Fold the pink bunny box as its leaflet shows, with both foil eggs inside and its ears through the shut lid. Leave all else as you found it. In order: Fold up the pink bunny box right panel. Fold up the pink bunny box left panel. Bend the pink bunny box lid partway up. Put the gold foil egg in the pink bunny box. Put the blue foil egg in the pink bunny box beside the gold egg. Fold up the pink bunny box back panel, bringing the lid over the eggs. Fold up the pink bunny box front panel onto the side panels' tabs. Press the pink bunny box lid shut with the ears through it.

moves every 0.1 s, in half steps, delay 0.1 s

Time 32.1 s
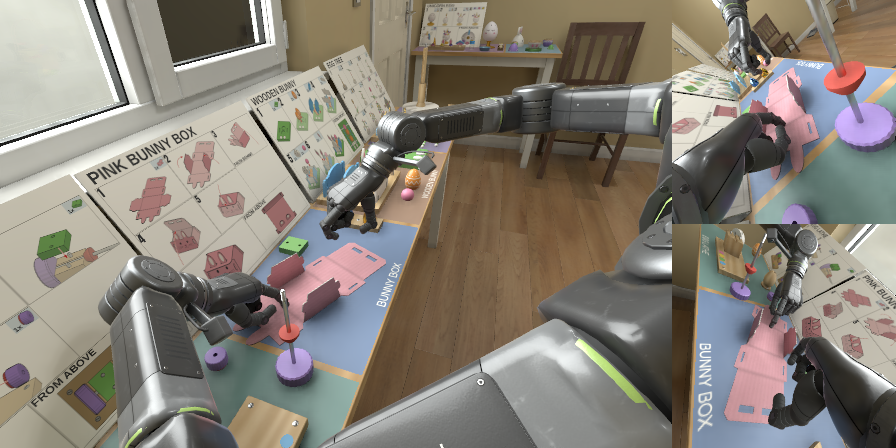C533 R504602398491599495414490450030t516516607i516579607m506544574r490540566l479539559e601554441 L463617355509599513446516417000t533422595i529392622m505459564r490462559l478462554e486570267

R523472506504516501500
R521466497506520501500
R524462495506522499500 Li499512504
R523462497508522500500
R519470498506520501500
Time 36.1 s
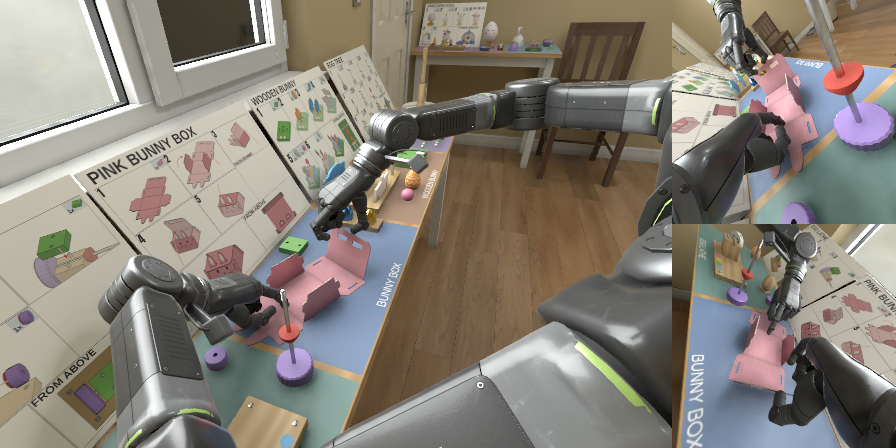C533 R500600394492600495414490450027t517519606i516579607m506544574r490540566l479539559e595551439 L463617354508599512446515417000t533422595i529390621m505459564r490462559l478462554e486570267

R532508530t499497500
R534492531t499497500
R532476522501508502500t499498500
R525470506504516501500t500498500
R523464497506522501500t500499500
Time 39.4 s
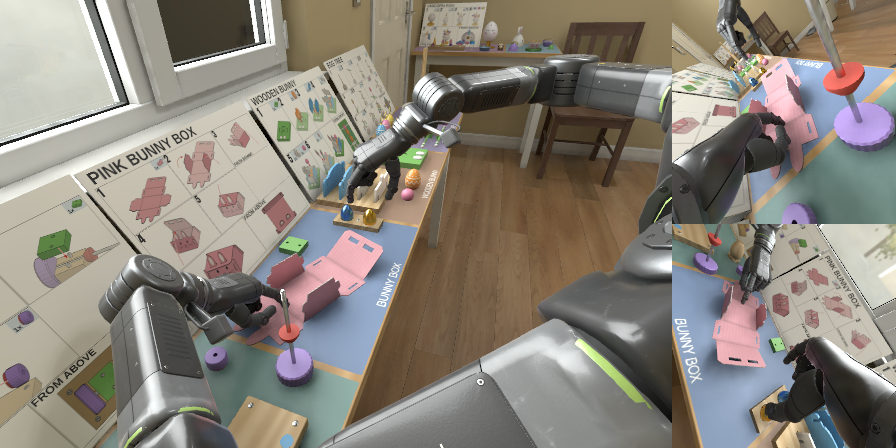C533 R515589417487598513404491473042t515507624i515585625m506544574r490540566l479539559e616543448 L463617355508599512446514417000t533422595i529390621m505459564r490462559l478462554e486570267

R510522554510502502500t501515498i501487498m500500498r500500498l500500499e521502505 Li500508503
R506522534t500501500i500496500m501500500r500500501l501500500
R502516517504502501500t499503500r500500501
R501510504t500506499i500493499m501500500r500501500
Rt499501500i499501500m500500501r500501500
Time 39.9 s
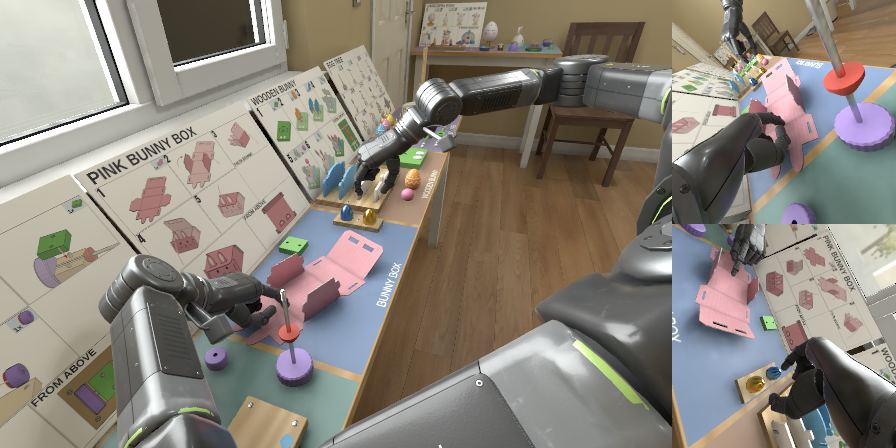C533 R516593431486597521404492474027t515517624i516575625m507543574r490540566l479539559e621544449 L463617355508599512446515417000t533422595i529390621m505459564r490462559l478462554e486570267

Rm499500500r499500500
Rr500499500
Ri500502500
Rt500499500
R500504500
R500516498
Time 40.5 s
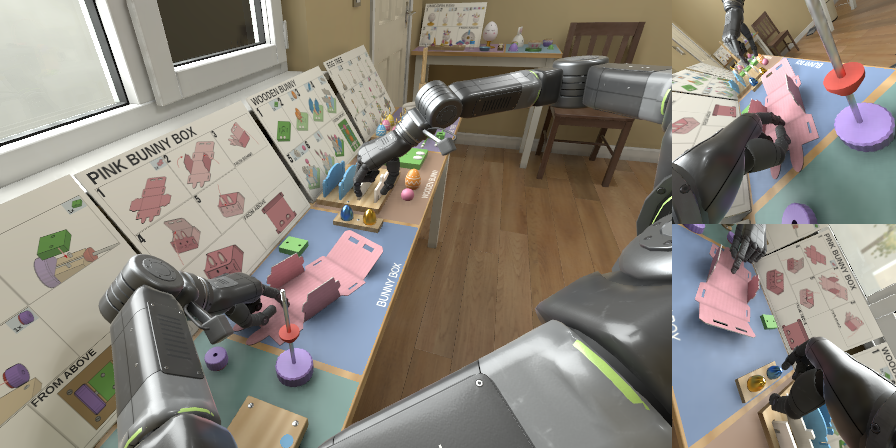C533 R516594430486597521404492474026t515518624i515575625m506544574r490540566l479539559e621544449 L463617355508599512446514417000t533422595i529390621m505459564r490462559l478462554e486570267

R499530496
R499544496500498502500
R499546498
R500542498
R500532500
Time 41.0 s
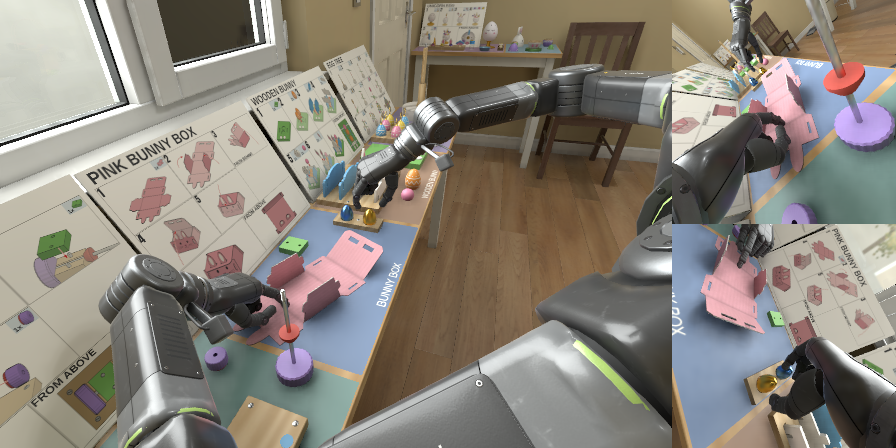C533 R516603430485597521404491474026t515518624i515575625m506544574r490540566l479539559e620549448 L463617355508599512446515417000t533422595i529390621m505459564r490462559l478462554e486570267

R502526500
R502518500
hold
hold
hold
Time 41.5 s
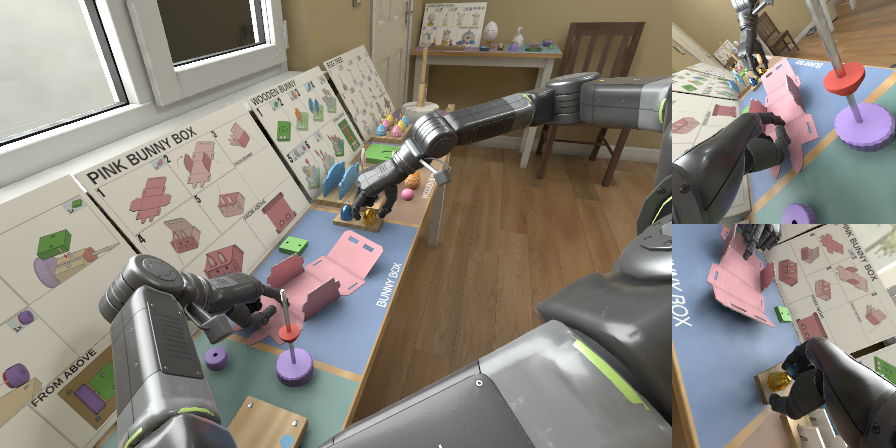C533 R516609430485597521404491474026t515518624i515575625m506544574r490540566l479539559e620552447 L463617355508599512446514417000t533422595i529390621m505459564r490462559l478462554e486570267

hold
Rt500501500i500499500
Rt500507500i500493500
Rt500511500i500489500
Rt500511500i500489500
Rt500510500i500489500
Rt500500499i500498499
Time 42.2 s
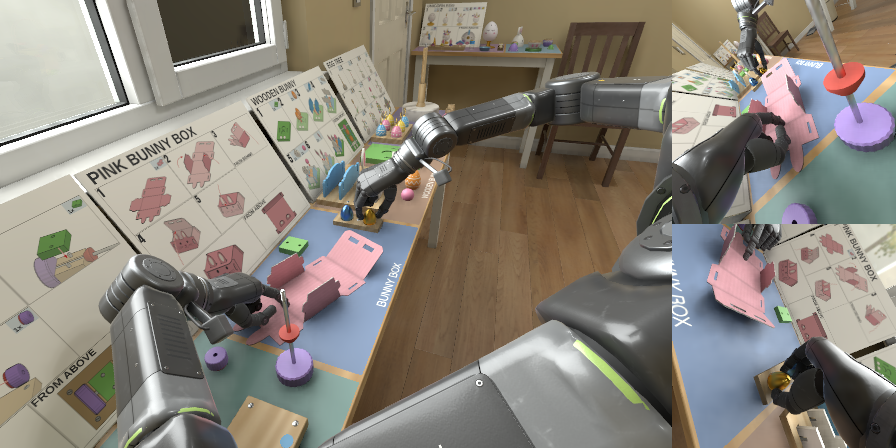C533 R516609430485597521404491474014t515527624i515567626m506543574r490540566l479539559e620552447 L463617355508599512446514417000t533422595i529390621m505459564r490462559l478462554e486570267

Rt501504498i501494497m500500498r500501498l500500498
Rt501509497i502490496m500500497r500500497
Ri501491498l501500497
R500490500t501511498m500500497r500500497
R500476500i501491498m500500497r500500497l501500497
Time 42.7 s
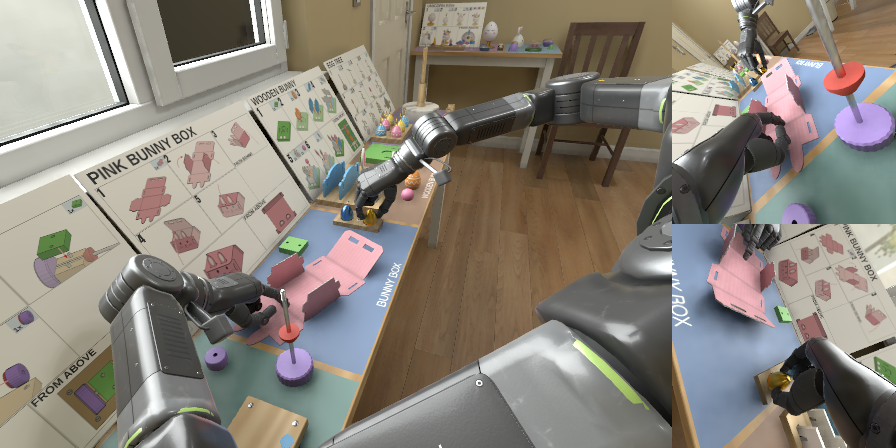C533 R516609430485597521404491474013t515527624i515565625m506543571r490540563l479539557e620552447 L463617355508599512446515417000t533422595i529390621m505459564r490462559l478462554e486570267

R499454496i502490498m500500497r500500497e497472503
R498434491500498500500i502489497m500500497r500500497l500500498
R493414486500496500500m500500497r500500497l500500498
R489408479500494500500
R475424459500490500500m500500497r500501498l500501498
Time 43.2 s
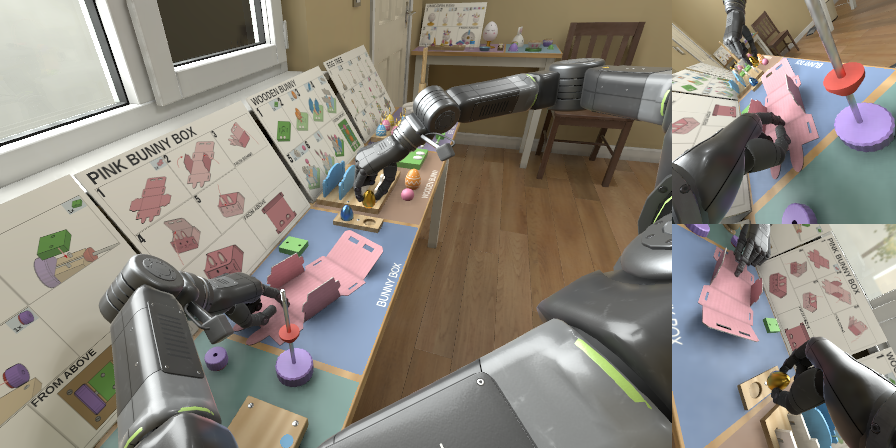C533 R514593428484597521405491472012t515527624i516565625m506544566r491540559l479539553e619545448 L463617355508599512446514417000t533422595i529390621m505459564r490462559l478462554e486570267

R461456437500486498500
R451482423500484498500e430488481
R445492413500484500500t501511497m500501498r499501499l500501499e425492476
R445498409500484502500e421498469 Li500509503
R445498411500484502500e424502466
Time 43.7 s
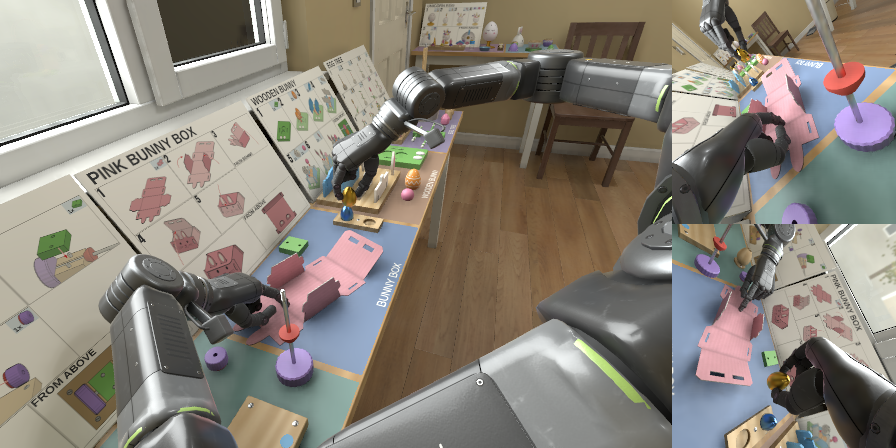C533 R502585409483597519409491460013t515527624i516565625m506544563r490541557l479541551e605540445 L463617355508599512446515417000t533422595i529390621m505459564r490462559l478462554e486570267

R445498413500484500500r500502499l500501499e425502462
R445500411500484500500e424502455
R451508419500486502500e434506456
R459518429500486502500
R471540450500490502500
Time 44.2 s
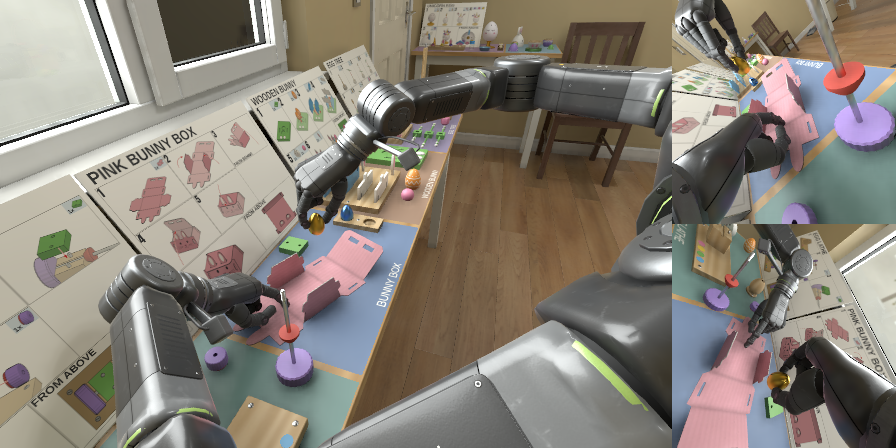C533 R488586386480597516415491447013t515527624i516565625m506545563r490543556l478542550e585540434 L463617355508599512446515417000t533422595i529390621m505459564r490462559l478462554e486570267

R481560469500492502500
R492570484500494500500
R495568488
R497558493500498502500
R500548498
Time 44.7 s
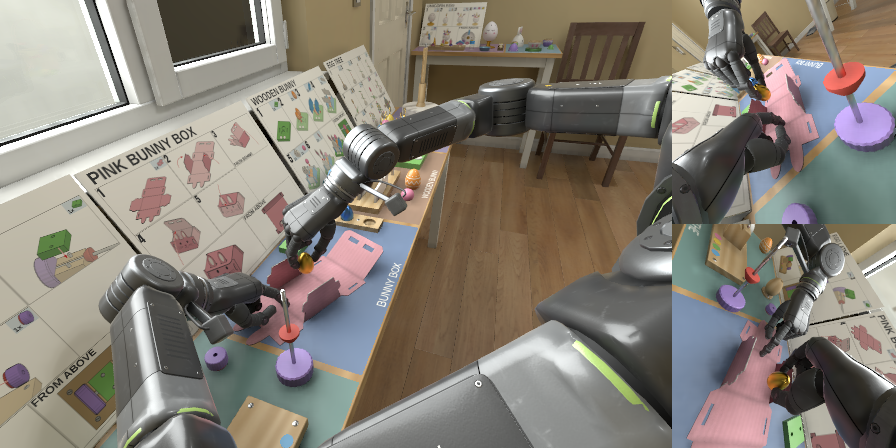C533 R483602379479597515419492442013t515527624i516565625m506545563r490543556l478542550e579549428 L463617355508599512446515417000t533422595i529390621m505459564r490462559l478462554e486570267

R502534500
R502522500e497506495
hold
R502500500
hold
